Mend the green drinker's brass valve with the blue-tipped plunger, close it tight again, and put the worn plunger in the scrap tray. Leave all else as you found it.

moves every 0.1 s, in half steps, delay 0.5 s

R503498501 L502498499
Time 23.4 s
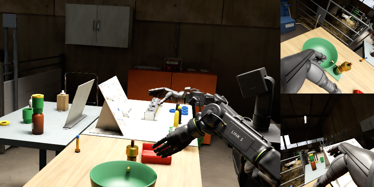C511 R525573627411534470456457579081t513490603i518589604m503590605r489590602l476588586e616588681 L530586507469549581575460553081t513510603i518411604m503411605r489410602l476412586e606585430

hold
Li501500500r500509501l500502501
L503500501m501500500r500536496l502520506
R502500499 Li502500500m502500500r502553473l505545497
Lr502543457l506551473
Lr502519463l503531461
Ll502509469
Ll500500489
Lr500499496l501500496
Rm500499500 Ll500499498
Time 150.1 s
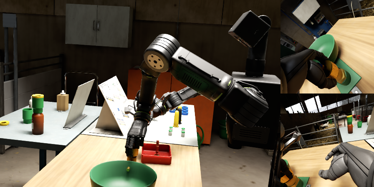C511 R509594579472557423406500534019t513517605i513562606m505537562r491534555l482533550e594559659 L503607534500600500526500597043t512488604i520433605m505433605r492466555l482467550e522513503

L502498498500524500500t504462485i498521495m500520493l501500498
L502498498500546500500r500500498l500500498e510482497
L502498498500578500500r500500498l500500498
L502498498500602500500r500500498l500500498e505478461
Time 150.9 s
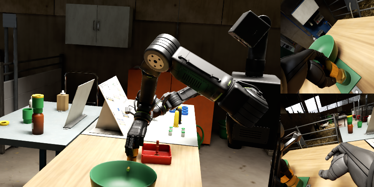C511 R509594579472557423406500534019t513517605i513562606m505537562r491534555l482533550e594559659 L503607534500600500537500593038t513485604i521435605m505435605r492466552l483467547e523512503

L504498499502618500500r500499499l500499499e482578337
L502498500502618502500e495598327
L504498499502618502500e514602339
L504498499502618502500e528594363
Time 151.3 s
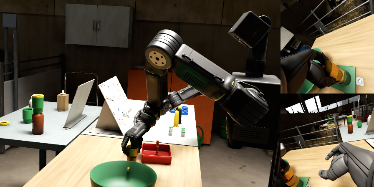C511 R509594579472557423406500534019t513517605i513562606m505537562r491534555l482533550e594559659 L503607534500600499591500541038t512486604i521435605m506435605r492467549l482466544e522510488

L504498497500620500500t506463486r499499499e532578395
L502498498502616500500e527556430
L504498499502610500500e515524464
L502498500504602499500
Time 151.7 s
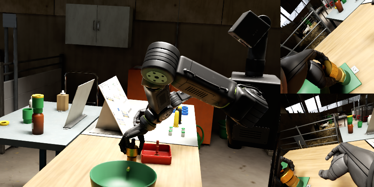C511 R509594579472557423406500534019t513517605i513562606m505537562r491534555l482533550e594559659 L502607534501600499595499469038t511485604i521435605m506435605r492466548l482465543e521525459

L502498500502598500500
L502496500502600500500
L504496499502594498500e479540523
L504496499504584497500
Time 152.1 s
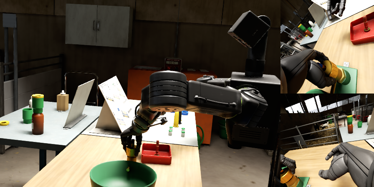C511 R509594579472557423406500534019t513517605i513562606m505537562r491534555l482533550e594559659 L502607534500600498549498413038t512485604i521435605m506435605r491465547l482465543e525535444

L504496499502570498500
L506496499500562498500
L506496499500554498500
L506496499500550498500e479506541
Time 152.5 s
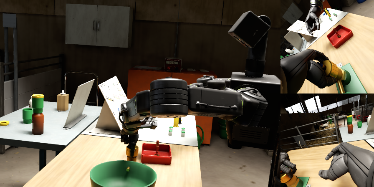C511 R509594579472557423406500534019t513517605i513562606m505537562r491534555l482533550e594559659 L502607534498600499497498400038t513485604i521435605m506435605r491465547l482465543e524539445

L506496499500548498500
L506496497498546498500
L506496497498542498500
L506496497498538498500
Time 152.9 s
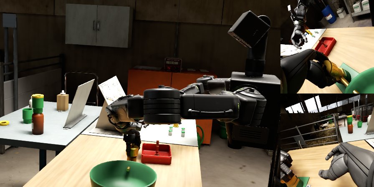C511 R509594579472557423406500534019t513517605i513562606m505537562r491534555l482533550e594559659 L502607534499600500448499415038t514485604i521435605m505435605r491465547l482465543e520545451

L506496497500528498500
Lt499463486i497522495r500499499
hold
hold
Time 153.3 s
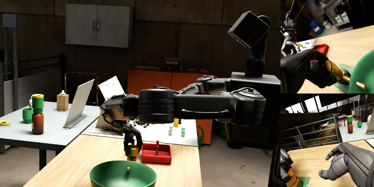C511 R509594579472557423406500534019t513517605i513562606m505537562r491534555l482533550e594559659 L502607534499600501426499433037t515485604i521435605m505435605r491465547l482465543e517546457

L505496495498508498500t497462485
L505496495498516498500
L505496495498520498500t496462485e491492525
L505496495498520498500
